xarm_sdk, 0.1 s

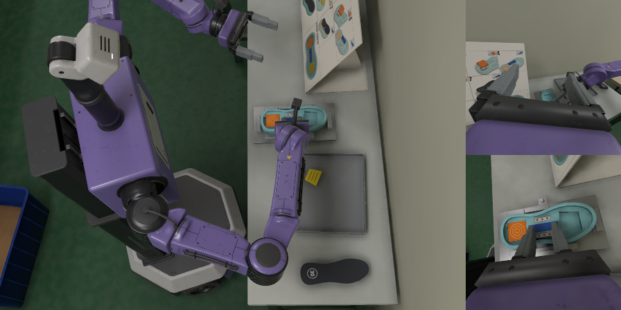R 499 -4 848, 19 62 -76, 96 -29 0, 33. L 483 143 1077, 76 -65 -11, -65 -76 -4, 94. Base. Camera 315 -665 2267, -1 40 -92, 95 -28 -13
right.set_servo_cartesian([499.1, -3.7, 848.3, -179.7, -40.7, 72.7])
right.set_gripper_position(298)
left.set_servo_cartesian([483.2, 142.6, 1077.3, -157.6, -83.3, -63.0])
left.set_gripper_position(850)
base.move(0.0, 0.0, 0.0)

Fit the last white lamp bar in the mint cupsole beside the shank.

right.set_gripper_position(433)
left.set_servo_cartesian([483.2, 142.5, 1077.3, -157.5, -83.3, -63.1])
